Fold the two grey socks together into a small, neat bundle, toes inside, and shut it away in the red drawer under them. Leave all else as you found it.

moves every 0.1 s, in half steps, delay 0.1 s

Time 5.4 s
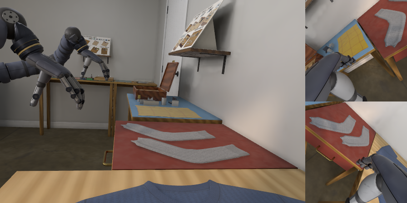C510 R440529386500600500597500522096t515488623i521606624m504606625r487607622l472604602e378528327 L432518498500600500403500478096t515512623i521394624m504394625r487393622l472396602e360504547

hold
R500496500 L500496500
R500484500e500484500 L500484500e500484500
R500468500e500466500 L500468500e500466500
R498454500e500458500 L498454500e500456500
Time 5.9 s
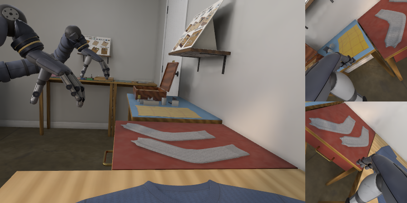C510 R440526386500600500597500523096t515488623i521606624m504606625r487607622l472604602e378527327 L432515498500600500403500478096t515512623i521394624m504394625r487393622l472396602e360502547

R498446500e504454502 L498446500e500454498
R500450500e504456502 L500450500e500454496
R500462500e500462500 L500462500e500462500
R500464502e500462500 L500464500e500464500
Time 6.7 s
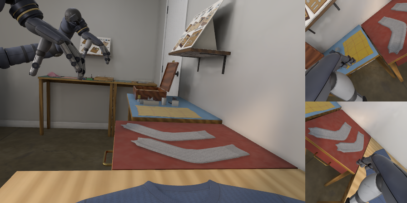C510 R440508386500600500597500523096t515488623i521606624m504606625r487607622l472604602e379509328 L432496498500600500403500478096t515512623i521394624m504394625r487393622l472396602e360484547

R500478500e494470496 L500478500e500472504
R498492500
hold
hold
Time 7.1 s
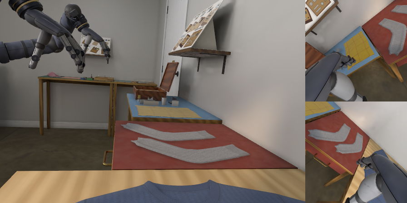C510 R439504386500600500597500523096t515488623i521606624m504606625r487607622l472604602e378503327 L432493497500600500403500478096t515512623i521394624m504394625r487393622l472396602e360478547

hold
hold
L498498500 B501500498
B505500491
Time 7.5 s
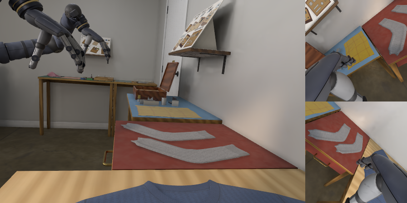C510 R439504386500600500597500522096t515488623i521606624m504606625r487607622l472604602e378503327 L432493497500600500403500478096t515512623i521394624m504394625r487393622l472396602e360479547

B512500479
B519499466
R504502496 L506502496 B525499453
R502502494 B531498444
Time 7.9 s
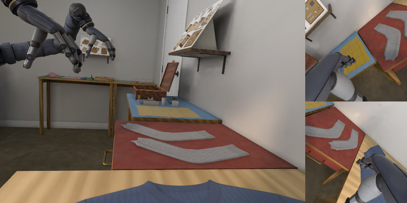C510 R441504376500600500599500515096t515488623i521606624m504606625r487607622l472604602e376503323 L442492488500600500401500485096t515512623i521394624m504394625r487393622l472396602e371478544

B536498437
B539498432
L502500498 B540497428
R500500498 B541497426
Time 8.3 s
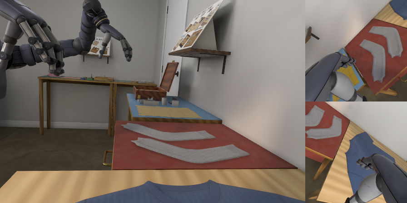C510 R441504349500600500600500495096t515488623i521606624m504606625r487607622l472604602e367503311 L465493459500600500400500505096t515512623i521394624m504394625r487393622l472396602e405478529

B540497430
B537498435
B533498441
B529498448
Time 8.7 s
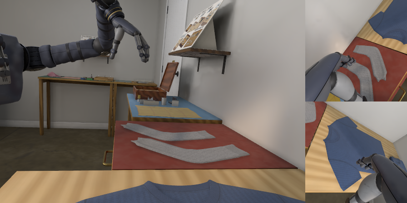C510 R436504321500600500596500474096t515488623i521606624m504606625r487607622l472604602e355503300 L482493423500600500404500527096t515512623i521394624m504394625r487393622l472396602e439478504

R498498502 B523499459
L498498502 B516499472
L498498506 B509499484
R500496508 L498498508 B505500497
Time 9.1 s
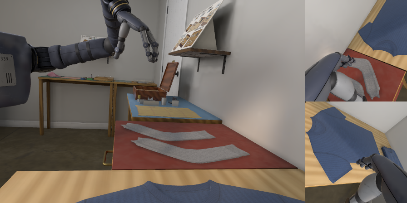C510 R430504307500600500593500463096t515488623i521606624m504606625r487607622l472604602e346503295 L488493403500600500407500538096t515512623i521394624m504394625r487393622l472396602e457478486

R500496506 L498498506 B507500512
B514500525
R506502500 L506504502 B522500538
R510504500 B530501551
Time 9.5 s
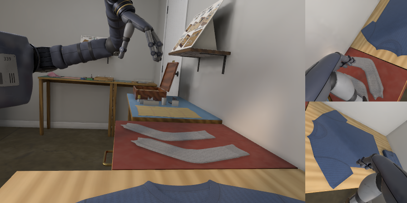C510 R440503310501600500594499467096t515488623i521606624m504606625r487607622l472604602e354503294 L493492409500600500406500533096t515512623i521394624m504394625r487393622l472396602e459478488

B536502561
L504500506 B540502568
B543503572
R500498502 B545503575
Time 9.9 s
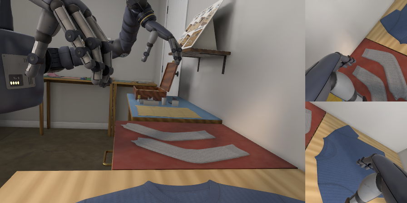C510 R478504326500600500599500485096t515488623i521606624m504606625r487607622l472604602e393503294 L512493433500600500401500515096t515512623i521394624m504394625r487393622l472396602e463479504

B544503573
B542503570
B539503564
B534502555
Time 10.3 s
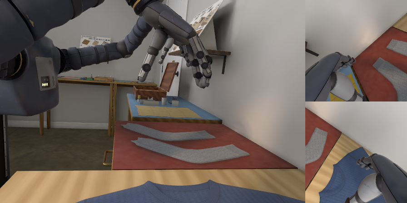C510 R518504354500600500600500507096t515488623i521606624m504606625r487607622l472604602e442503304 L527493466500600500400500493096t515512623i521394624m504394625r487393622l472396602e463479524

B527502544
L496498496 B520501532
R494498496 B512501518
L496496496
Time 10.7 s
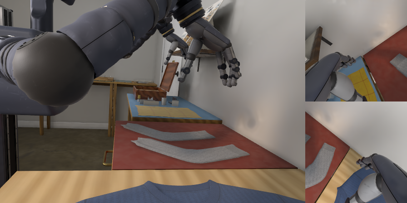C510 R537504373500600500598500520096t515488623i521606624m504606625r487607622l472604602e472503316 L532493485500600500402500481096t515512623i521394624m504394625r487393622l472396602e461479536

R494498494 L496496494
hold
hold
hold
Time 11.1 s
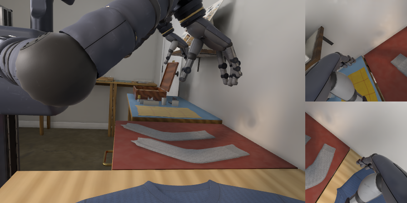C510 R537504373500600500598500520096t515488623i521606624m504606625r487607622l472604602e474503316 L532492485500600500402500480096t515512623i521394624m504394625r487393622l472396602e461479537

hold
hold
R510510510500498500500t500501501i500499501m500498500r500498500l500499501 L490512482500506500500t500499500i500501500m500502500r500502500l500501501 B500500500
R524522524500496500500t500510501i500490501m500490500r500490500l500493504 L483528462500512500500t500490501i500510501m500510500r500510500l500507504
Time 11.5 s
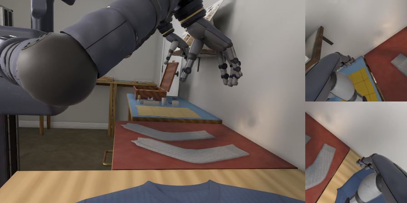C510 R537504373500600500598500520096t515488623i521606624m504606625r487607622l472604602e474503316 L532493485500600500402500481096t515512623i521394624m504394625r487393622l472396602e461479537

R533534537500494500500t500512501i500487501m500488500r500488500l500492504 L479542448500516500500t500489501i500513501m500512500r500512500l500508504
R539538541500492500500t500515501i500487500m500488500r500488500l501492504 L473548438500520498500t500485501i500514501m500512500r500512500l501508504
R541542545500492500500t500513500i500488500m500488500r500488500l501491504 L467550429500522498500t500487500i500512500m500512500r500512500l501509504
R543542545500492498500t500513500i500488500m500488500r500488500l500492503 L467552429500522500500t500488500i500511500m500512500r500512500l500508503
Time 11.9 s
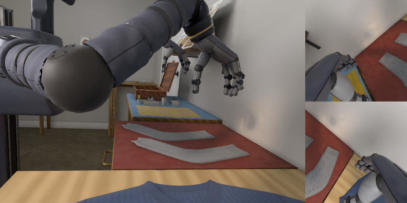C510 R545512381499600500597501525074t515503624i521591625m504593625r488593622l472596607e478505321 L526502472501600500400501494074t515498625i521410626m504407625r488407622l472404607e463483536

R543542545500492498500t500512500i500488500m500488500r500488500l500490502 L469554429498522500500t500488500i500510500m500512500r500512500l500510502
R543544547500492500500t500512500i500488500m500488500r500488500l500487500 L469554429498522500500t500495500i500505500r500507500l500509501e516520480
R543542547500490500500t500499500i500499500m500499500r500494500l500491500 L467552429500522500500t500490500i500504500m500502500r500505500l500508500
R543542545500492498500t501509499i500495500m500498500r500494500l500493500 L467552429500522498500t500499500i500503500m500503500r500503500l500501500
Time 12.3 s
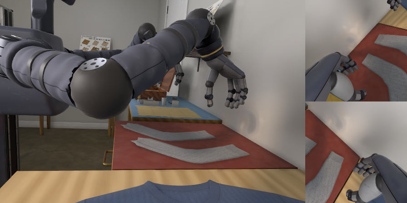C510 R554521392499600500595501531044t515517624i521575625m504578625r488577622l473580609e485509328 L519514456501600500401501511050t515486624i521420626m504420625r488420622l473417610e467488533

R543542545502492498500t500501500m500496500l500498500 L467554427498522498500t500497500i500504500m500504500r500504500l500503500
R543544547500492498500t500503500m500495500r500497500l500497500 L467552427498522500500t500491498i500507499m500505499l500503500
R543542547500492498500t499501500m500495500 L469552429500522500500t502476495i500513498m500507499
R543542545500492500500t501513498i500493499m500497499 L469554431500522498500t500496500i500503500m500502500
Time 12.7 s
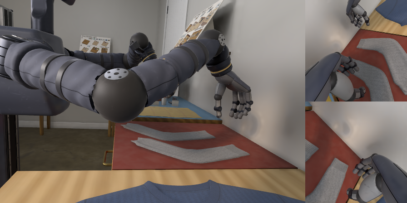C510 R564531402500600500593500538039t515519624i521572625m504575625r488573622l472576609e490513337 L512526440502600499404502528037t515478624i521427625m504425625r488424622l472422610e471494526

R541544543500492500500t500502500i500499500m500498500 L467554431498522498500t499508502i500495501m500499501
R537550543500492498500t500507499i500497499m500497499 L469554431498522500500e517528460
R533556537500492498500t499495501i500504500m500500501 L471560435500522500500i500496500
R528562528500494498500 L475568446500520498500t500503500
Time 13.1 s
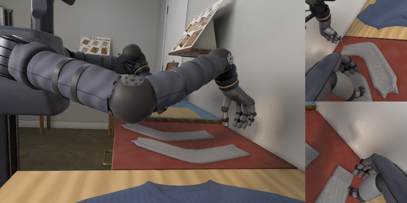C510 R573542412500600500590501544029t515526624i521569625m504571625r488573622l472575609e495516348 L506538425503600499410503544040t515480625i521425626m504425626r488424622l472422610e475501518

R520564520t500495501i500503501 L483576460498512498500
R512562514 L488574474498504500500e502538480
R506550506 L492560488
R502536502 L496544496500500500500
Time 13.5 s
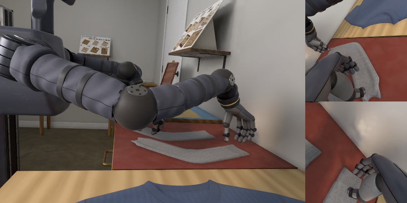C510 R577555416500600499589500545035t515522625i521572626m504572626r488573622l472575609e496521353 L502554417503600498414503551042t515482625i521425625m504425626r488424622l472422610e477510512

R500516502502500500500 L498524500
R498504502 L500506500
hold
hold
